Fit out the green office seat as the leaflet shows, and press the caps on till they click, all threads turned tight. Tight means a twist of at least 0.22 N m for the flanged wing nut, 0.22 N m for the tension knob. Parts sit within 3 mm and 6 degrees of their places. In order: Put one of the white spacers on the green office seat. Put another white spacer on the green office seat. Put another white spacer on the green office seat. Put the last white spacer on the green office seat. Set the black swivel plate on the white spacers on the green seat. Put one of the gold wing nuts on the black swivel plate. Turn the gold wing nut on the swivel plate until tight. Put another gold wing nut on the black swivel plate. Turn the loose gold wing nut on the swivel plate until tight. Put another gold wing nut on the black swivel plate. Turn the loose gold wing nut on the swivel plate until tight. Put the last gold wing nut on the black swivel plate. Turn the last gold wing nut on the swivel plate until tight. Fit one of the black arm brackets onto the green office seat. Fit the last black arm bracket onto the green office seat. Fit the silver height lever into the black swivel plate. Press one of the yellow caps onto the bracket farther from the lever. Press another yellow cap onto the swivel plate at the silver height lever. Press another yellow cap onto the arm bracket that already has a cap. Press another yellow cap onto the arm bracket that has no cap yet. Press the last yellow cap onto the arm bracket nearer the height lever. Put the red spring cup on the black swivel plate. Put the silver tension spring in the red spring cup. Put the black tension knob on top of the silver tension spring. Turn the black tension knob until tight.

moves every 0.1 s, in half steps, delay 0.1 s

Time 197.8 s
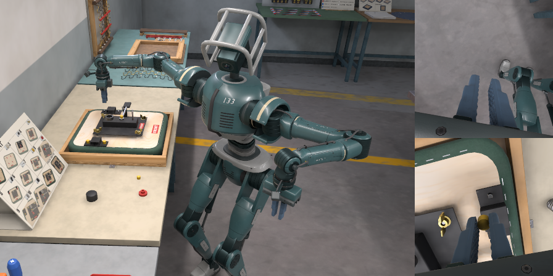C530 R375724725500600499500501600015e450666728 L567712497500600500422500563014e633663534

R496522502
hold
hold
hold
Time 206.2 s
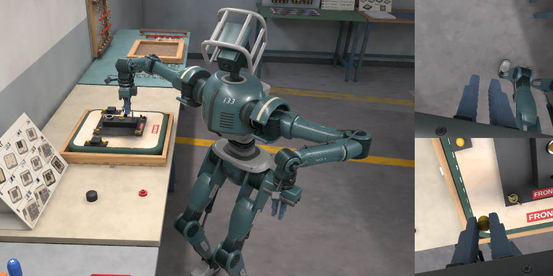C530 R418699656501600499500501600015e444667724 L567712497500600500422500563014e633663534

R458502625e588492553
R457500622e585466543
R456498624e578444531
R456498624e564456521
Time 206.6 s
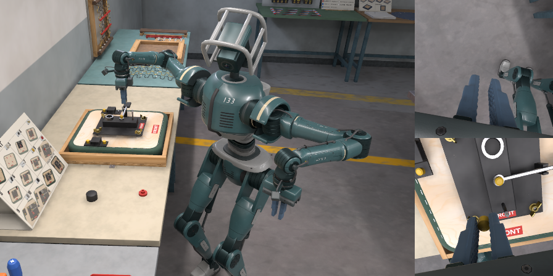C530 R409699682501600499500501600015e462661733 L567712497500600500422500563014e633662534

R456500624
R457508622
R458526617
R462548608e508506503
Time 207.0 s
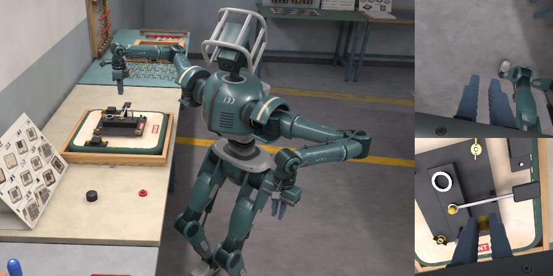C530 R401700705501600499500501600015e469658735 L567712497500600500422500563014e633663534

R468578586e499514502
R476600561e494520501
R484602540
R491592523
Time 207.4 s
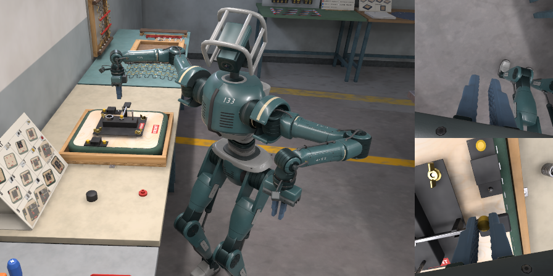C530 R395720723501600499500501600015e469661736 L567712497500600500422500563014e633663534

R494570513
R494546508
R498524503
hold
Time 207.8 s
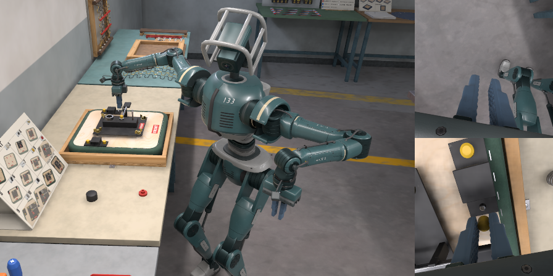C530 R394731726500600499500501600015e467662735 L567712497500600500422500563014e633663534

hold
hold
R490506500
R483512500
